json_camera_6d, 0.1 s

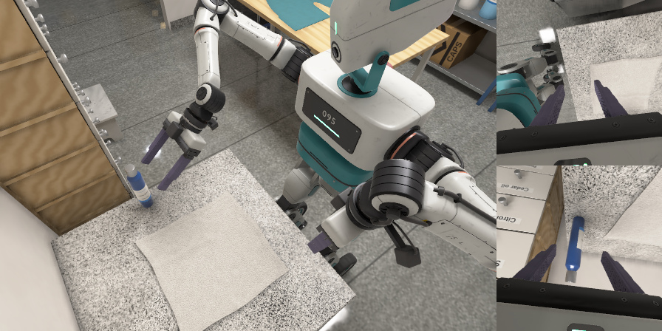R -258 19 850, -63 74 25, 57 65 -49, 97. L 163 146 629, -12 45 88, -82 46 -34, 64. Base. Camera 817, 0 -60 -80
{"right": {"position": [-0.258, 0.019, 0.850], "rotation": [0.528, 0.164, 0.833, 0.574, 0.655, -0.492], "gripper": 0.097}, "left": {"position": [0.163, 0.146, 0.629], "rotation": [0.561, 0.765, -0.315, -0.819, 0.459, -0.344], "gripper": 0.064}, "base": [0.000, 0.000, 0.000]}

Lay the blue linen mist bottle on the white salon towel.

{"right": {"position": [-0.260, 0.020, 0.851], "rotation": [0.528, 0.163, 0.833, 0.573, 0.655, -0.492], "gripper": 0.082}, "left": {"position": [0.164, 0.146, 0.629], "rotation": [0.562, 0.765, -0.315, -0.819, 0.460, -0.344], "gripper": 0.064}, "base": [0.000, 0.000, 0.000]}
